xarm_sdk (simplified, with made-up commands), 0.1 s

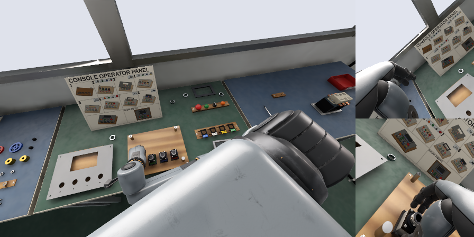R 347 28 50, 1 -1 -100, 95 -32 1, 50, tips 17 13 123, 27 80 125, 6 80 125, -13 40 66. L 420 390 429, -1 0 -100, -91 42 1, 96, tips 17 13 122, 29 -106 123, 6 -107 125, -18 -107 121. Base. Head -33 57. Camera 109 -37 677, 45 -29 -84, -54 -84 0
right.set_servo_cartesian([346.8, 27.7, 50.2, 179.4, 0.5, 71.4])
right.set_gripper_position(447)
right.move_thumb(17.2, 12.9, 123.4)
right.move_index(26.6, 79.9, 124.6)
right.move_middle(5.6, 79.9, 124.6)
right.move_ring(-13.1, 39.9, 66.3)
left.set_servo_cartesian([419.6, 390.2, 429.4, 179.7, -0.1, -115.0])
left.set_gripper_position(850)
left.move_thumb(16.9, 12.7, 121.9)
left.move_index(29.1, -106.0, 123.5)
left.move_middle(5.6, -107.0, 124.6)
left.move_ring(-18.0, -107.0, 121.0)
base.move(0.0, 0.0, 0.0)
head.move(-32.7, 57.3)

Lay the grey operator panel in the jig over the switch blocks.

right.set_servo_cartesian([346.8, 27.8, 68.7, 179.4, 0.5, 71.4])
right.set_gripper_position(448)
right.move_thumb(17.4, 12.8, 123.4)
right.move_index(27.0, 79.7, 124.6)
right.move_middle(5.6, 79.6, 124.5)
right.move_ring(-13.1, 39.9, 66.4)
left.set_servo_cartesian([419.7, 390.1, 429.5, 179.7, -0.1, -115.0])
left.move_thumb(16.8, 12.6, 122.0)
left.move_middle(5.6, -106.9, 124.6)
base.move(-0.1, -0.1, 0.0)
head.move(-32.6, 57.3)
